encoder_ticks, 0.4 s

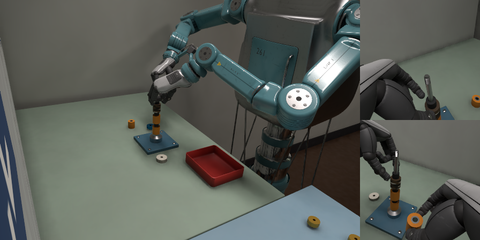R joints 26 74 -45 131 43 -39 72, 408 -215 143, 0 50 -87, 100 1 0, 10, tips 15 29 124, 15 64 125, 7 44 63. L joints 56 8 -67 99 20 -73 86, 492 -110 165, 0 -50 -87, -100 -1 0, 14, tips 15 -26 124, 15 -67 125, 6 -43 74. Torso joints 324. Base. Camera 892 663 514, -48 -76 -43, -86 51 6
2344,2892,1542,3540,2532,1600,2865,10,15,29,124,15,64,125,7,44,63,2690,2138,1287,3169,2279,1215,3027,14,15,-26,124,15,-67,125,6,-43,74,324,0,0,2048

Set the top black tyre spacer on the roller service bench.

2213,2848,1512,3421,2384,1745,2876,0,16,41,121,17,52,121,7,44,62,2692,2114,1283,3148,2270,1215,3030,5,15,-32,124,16,-61,125,6,-43,75,324,0,0,2048
